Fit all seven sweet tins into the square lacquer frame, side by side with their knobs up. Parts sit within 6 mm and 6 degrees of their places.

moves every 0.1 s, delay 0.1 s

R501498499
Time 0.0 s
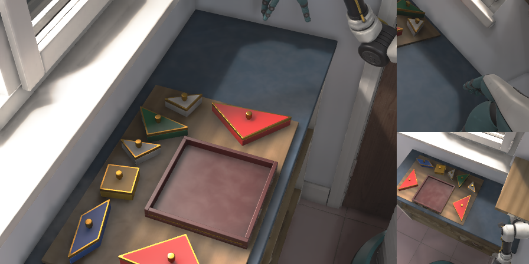C547 R563741584500600500401500512096t515488623i521606624m504606625r487607622l472604602e631758574

Rm500498500
Ri498500500m500481499r500489501l500498501
Ri496500500m500456485r500458494l502476507
Ri495500500m502445462r502437467l506446496
Rm502458456r503449447l507439468
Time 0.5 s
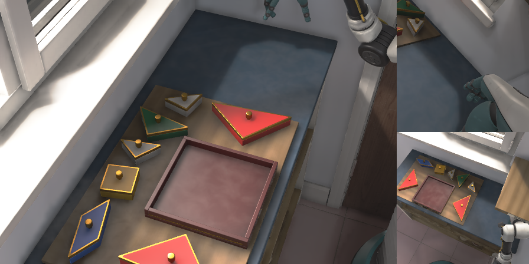C547 R563741584500600500401500512086t515488623i518605624m504573618r487578620l473590608e631758574

Ri498500500m502482468r502476456l505461455
Rr501496479l501489465
Rm500499494l500501483
Rt500501500i500499500m500500496r500501495
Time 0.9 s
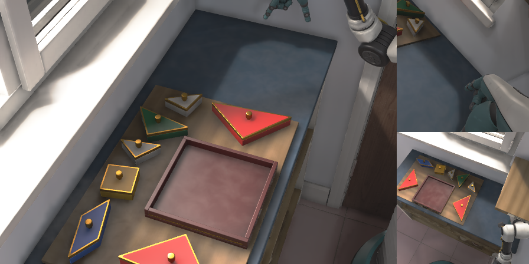C547 R563741585500600500401500512072t515488623i516605624m506544578r490539570l478539564e631758574

Rt500511501i500489501l501500497
Rt500514501i500488501
Rt500515501i500485501
Rt500513500i500486500
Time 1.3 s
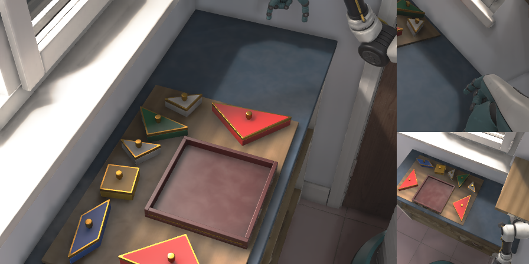C547 R563741585500600500401500512054t515499624i516594625m506544575r490540566l479539560e631758574

Rt500513500i500487500
Rt500513500i500488500
Rt500507500i500495500m500500499l500500499
Rt501518498i501483498m500500497r500500497l500500497
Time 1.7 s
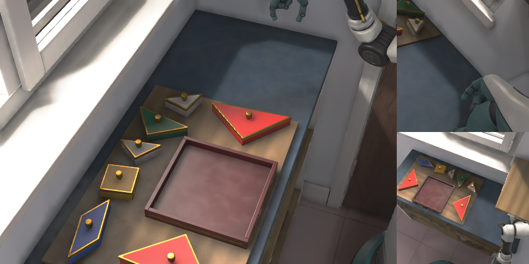C547 R563741585500600500401500512031t515515624i516578625m506544575r490540566l479539560e631758574

Rt500502500i500498500m500499500r500499500l500500499
Rt500503499i500494499r500500501
R505498497t500494501i499506501m500500502l500500502
R511498495t500497500l500500501
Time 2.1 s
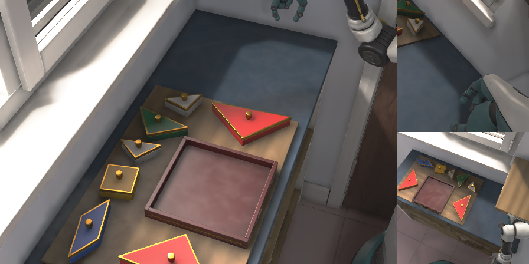C547 R563741584500600500401500512020t515521624i516571625m506543574r490540566l479539559e631758574

R522498491
R534498487
R501498499
hold
R501498499
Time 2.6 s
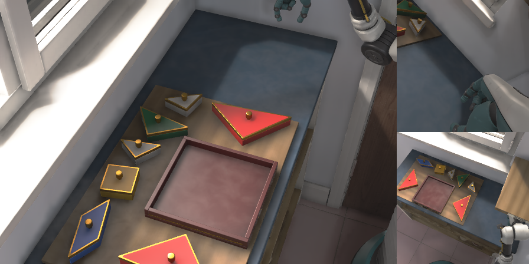C547 R565741583500600500401500513025t515519624i515575626m506543575r490540566l478539560e633758575

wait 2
R501497499
R501492499e501495499
R502485499500500501500e501488497
R502478498e502482495
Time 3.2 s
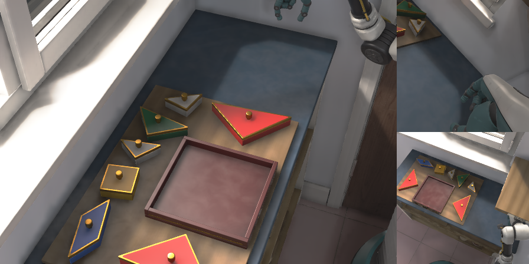C547 R565739584500600500401500512025t515519624i515575626m506543575r490540566l478539560e633758575

R502476498e501478493
R501471498e499474492
R501462501e494469491
R502497498501500500500e504498499
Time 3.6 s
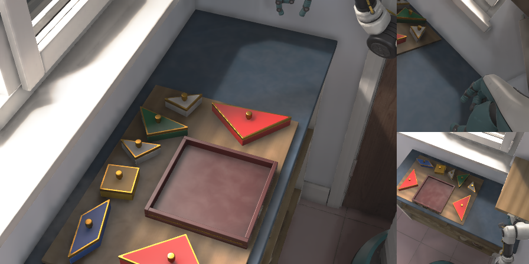C547 R566735582500600496401501513025t515519624i515575626m506543575r490540566l480540560e636751573

R502498499502500500500e496504501
hold
hold
R501501502501499499500e495502498
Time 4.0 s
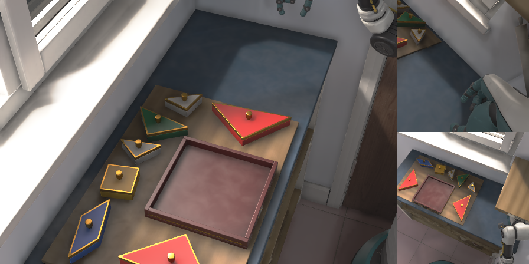C547 R566734581499600495401499513025t515519624i515575626m506543575r490540566l479539560e638750574

hold
hold
hold
B500502502
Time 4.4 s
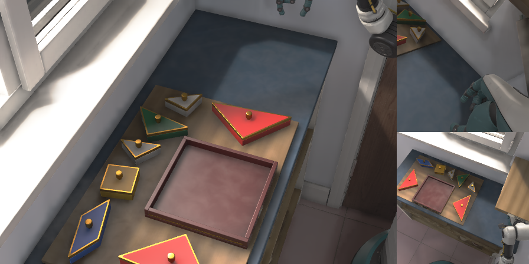C547 R566735582499600496401500513025t515519624i515575626m506543575r490540566l479539560e637751574

B501504507
B501506511
B502507512
B502507510
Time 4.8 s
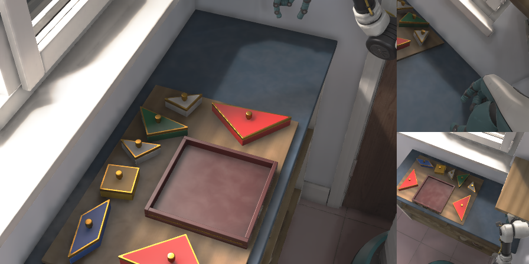C547 R563735577499600495401499511025t515519624i515575626m506543575r490540566l478539560e634750571

B501504506
hold
hold
R501497501501500497500
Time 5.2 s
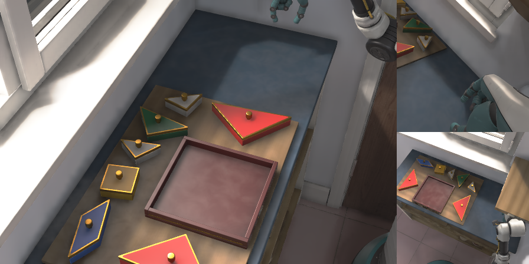C547 R561735574498600496400498509025t515519624i515575626m506543575r490540566l478539560e634751570

hold
R501497499
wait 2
R501498499500500500500
hold
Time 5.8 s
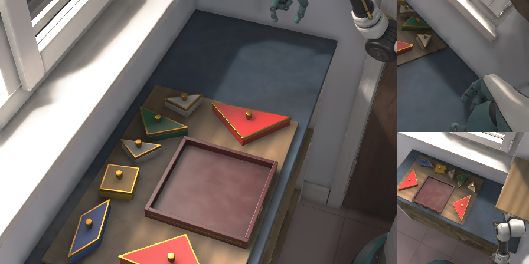C547 R561735574498600497400498510025t515519624i515575626m506543575r490540566l478539560e633751569

hold
hold
hold
hold
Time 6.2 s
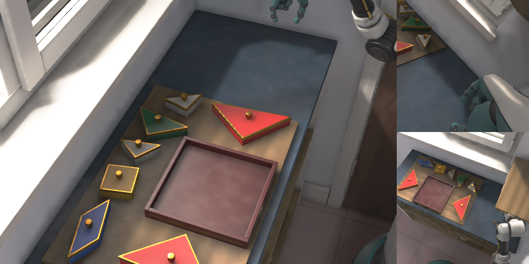C547 R561735574498600496400498510025t515519624i515575626m506543575r490540566l478539560e633751570

hold
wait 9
B499506500
B496520500
B493535500
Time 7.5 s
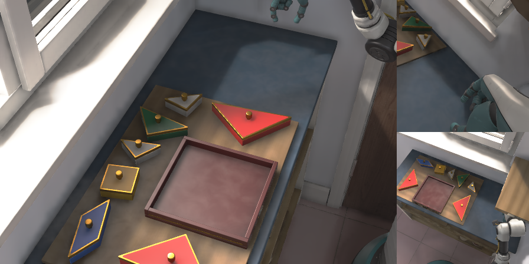C547 R561735574498600496400498510025t515519624i515575626m506543575r490540566l478539560e633751569

B490548500
B489555501
B488556501
B490550500
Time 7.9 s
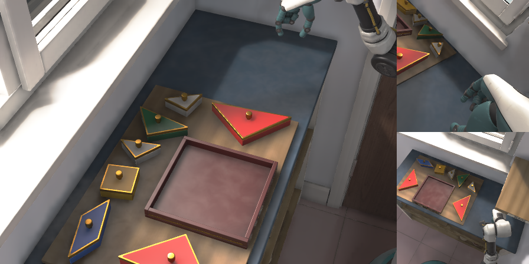C547 R563734554498600497400498509025t515519624i515575626m506543575r490540566l478539560e634751550

B492539500
B495524500
B498509502
B502501510
